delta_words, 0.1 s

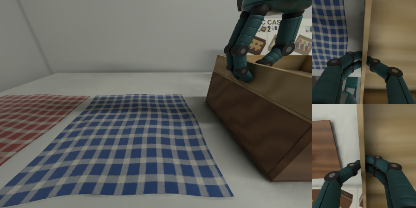R 416 52 211, 2 100 1, -100 2 -2, 2, tips 0 -11 145, 12 8 145, -12 8 145. L 175 53 212, 1 100 0, 100 -1 2, 2, tips 0 9 145, 12 -10 147, -12 -10 146. Base. Head 0 30. Camera 989, 0 50 87, 100 0 0

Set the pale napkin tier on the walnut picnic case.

R right 0 tipaway 0 close 2t500525486i500483492m500482491 L right 1 tipaway 0 close 2t500477487i500523489m500520490 B500500500
